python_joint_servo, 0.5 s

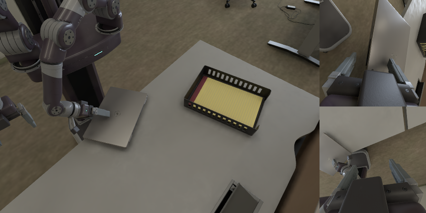R joints 25 14 4 116 0 46 -25, 369 -333 266, 1 0 -100, 0 -100 0, 94. L joints -62 55 43 54 153 -66 37, 291 -57 7, 13 66 -74, 67 49 55, 94. Torso joints 687. Camera 907 -196 859, -46 37 -81, 63 78 0
right.servo_j([0.430, 0.251, 0.067, 2.025, 0.002, 0.794, -0.433])
right.gripper.move(0.094)
left.servo_j([-1.090, 0.954, 0.753, 0.944, 2.668, -1.146, 0.642])
left.gripper.move(0.094)
torso.move(0.687)

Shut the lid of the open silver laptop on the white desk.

right.servo_j([0.432, 0.250, 0.067, 2.025, 0.002, 0.795, -0.435])
left.servo_j([-1.095, 0.957, 0.765, 0.958, 2.627, -1.180, 0.702])
